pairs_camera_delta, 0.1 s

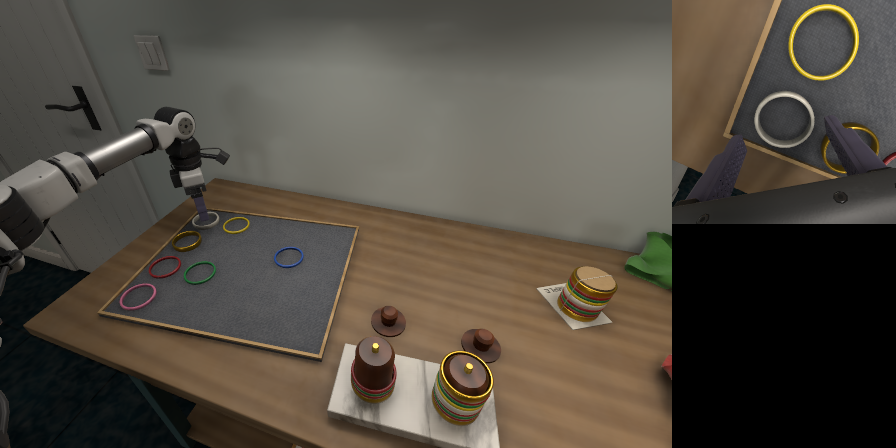R -352 -44 869, 2 80 60, 43 54 -72, 79. Base. Camera 538, -2 -80 -60

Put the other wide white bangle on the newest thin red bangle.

position x=+1 y=+4 z=+3 rotation rx=+0.1 ry=+0.0 rz=+0.0 | base forward=+0 left=+0 turn_left=+0.0
